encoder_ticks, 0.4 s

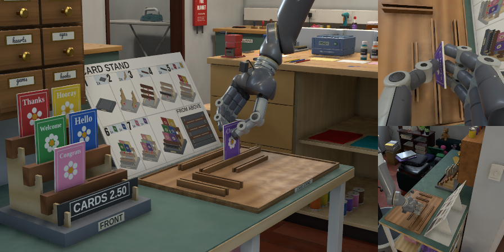R joints 46 43 2 103 29 61 -74, 539 -246 96, 33 50 -80, 91 -41 12, 4, tips 0 -15 176, 30 12 179, 0 12 179, -30 12 179. Torso joints 761. Base. Camera 174 1230 448, 30 -93 -22, -95 -31 0
2575,2539,2071,3218,2379,2744,1210,4,0,-15,176,30,12,179,0,12,179,-30,12,179,761,0,0,2048

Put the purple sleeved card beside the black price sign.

2574,2528,2070,3220,2373,2753,1215,1,0,-8,174,30,7,177,0,8,177,-30,7,177,761,0,0,2048
